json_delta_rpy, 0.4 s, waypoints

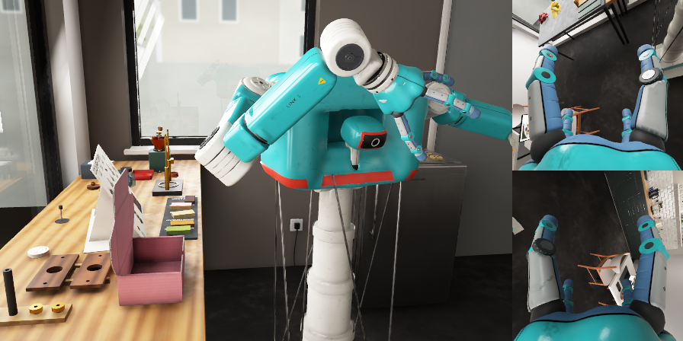R 477 -97 489, 0 86 -52, 97 13 22, 126, tips 0 -73 123, 72 0 123, 0 72 123, -72 0 123. L 330 373 495, 27 -73 -63, -93 -36 3, 126, tips 0 73 123, 73 0 123, 0 -73 123, -73 0 123. Base. Camera 1059 -619 571, -92 32 -24, 32 95 1

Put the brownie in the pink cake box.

{"right": {"position": {"x": 1.1, "y": -0.6, "z": -0.5}, "rotation": {"roll": 0.0, "pitch": 0.1, "yaw": 0.0}, "thumb": {"thumb_x": 0.0, "thumb_y": 0.1, "thumb_z": 0.0}}, "left": {"position": {"x": 1.7, "y": -1.0, "z": -0.1}}, "base": {"forward": 5.5, "left": 5.3, "turn_left": -8.1}}
